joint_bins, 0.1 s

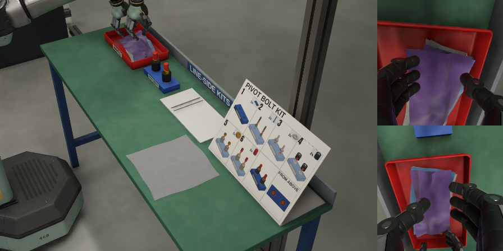R joints 104 9 -117 59 -74 24 -38, 661 -113 145, 0 1 -100, -100 3 0, 28, tips 0 -24 145, 23 22 146, 0 22 147, -23 22 146. L joints 99 9 -122 68 -57 7 -28, 691 81 72, 25 0 -97, 97 -1 25, 59, tips 0 39 145, 23 -38 147, 0 -37 146, -23 -38 147. Torso joints 742. Base. Camera -161 -1881 1224, 40 65 -64, 85 -52 0

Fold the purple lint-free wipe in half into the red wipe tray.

128 128 128 128 128 128 128 58 128 128 128 128 128 128 128 128 128 128 128 128 127 128 128 128 128 127 128 120 128 128 128 128 128 128 128 128 128 128 128 128 128 128 128 128
